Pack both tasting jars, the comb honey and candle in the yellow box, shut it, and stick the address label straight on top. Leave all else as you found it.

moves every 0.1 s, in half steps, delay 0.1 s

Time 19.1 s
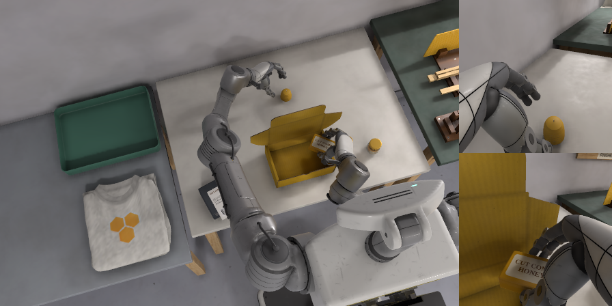C568 R557859399456585530543491590051t513515634i526583635m507583636r489546560e635862327 L525867465549586486458509410065t512490634i525409636m507408635r489457571e477794371

R390506486500488502500t500513498e433496545
R399512493500486500500t500513499e434496531
R435508496500488500500t500513499
Rt500513499
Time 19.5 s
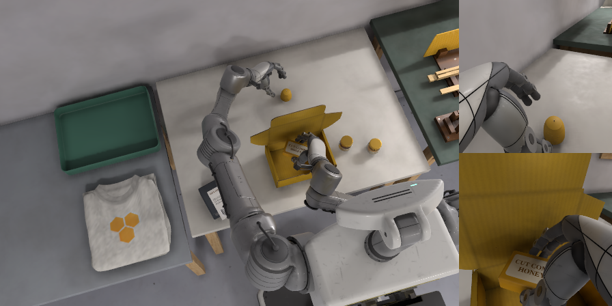C568 R535861396454585526535491593051t513515634i526583635m507583636r489546560e623861334 L525867465549586486458509410065t512490634i525409636m507408635r489457571e477794371

Rt500513498
Rt500513498
Rt500513498
Rt500513498
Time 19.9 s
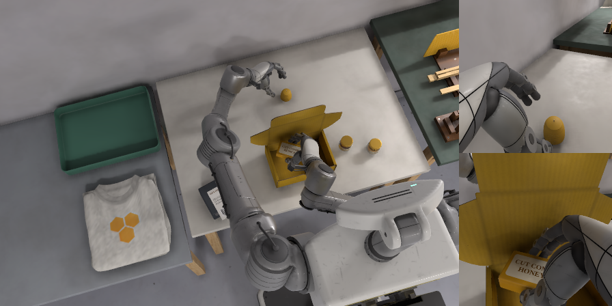C568 R534861396453585525534491594051t513515634i526583635m507583636r489546560e623861334 L525867465549586486458509410065t512490634i525409636m507408635r489457571e477794371

R500500500t500513499
Rt500513499
Rt500513499
Rt500513498
